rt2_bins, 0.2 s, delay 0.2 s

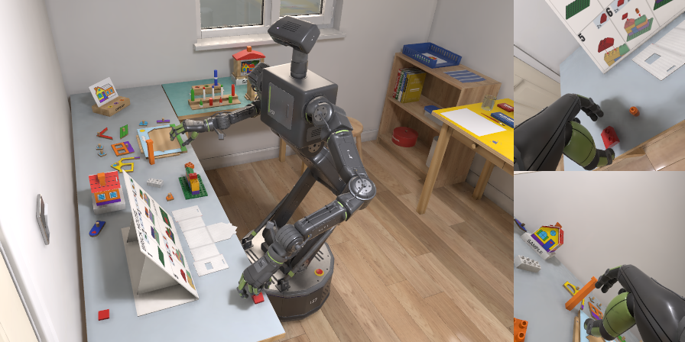R 378 -381 111, 64 -30 -71, 73 -6 68, 55, tips 15 12 124, 24 81 125, 6 81 125, -10 40 66, -22 39 60. L 511 484 45, -6 1 -100, -98 19 6, 57, tips 15 -11 124, 23 -83 126, 7 -83 125, -10 -40 66, -21 -39 59. Base. Camera 1033 1226 1109, -47 -68 -56, -84 54 3

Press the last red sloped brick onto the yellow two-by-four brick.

0 128 128 128 128 128 128 109 128 128 128 128 128 128 128 128 128 128 128 128 128 128 128 128 129 121 128 128 128 148 128 126 128 128 131 128 128 131 128 128 128 128 128 128 128 128 128 128
